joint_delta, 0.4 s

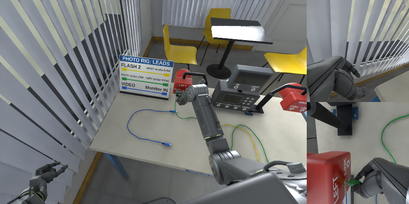R joints 17 14 3 90 20 -73 155, 607 -293 117, 91 28 -32, -26 -24 -94, 0, tips 9 32 103, 13 53 106, 5 38 53, -9 36 47, -18 35 43. L joints -43 61 -6 136 -17 -48 148, 358 282 129, 56 -53 -63, -56 -81 17, 15, tips 12 -20 104, 12 -59 105, 6 -37 63, -8 -34 56, -18 -33 50. Torso joints 879. Base. Head -15 50. Camera 123 -18 685, 62 -17 -77, -26 -97 0

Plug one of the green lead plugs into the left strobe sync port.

R516499498479499510496499t507525488i506470486m500500500r500499500l500500500 L504500497498502500499501t500500500i500500500m500500500r500500500l500500500 B500500500 E500499
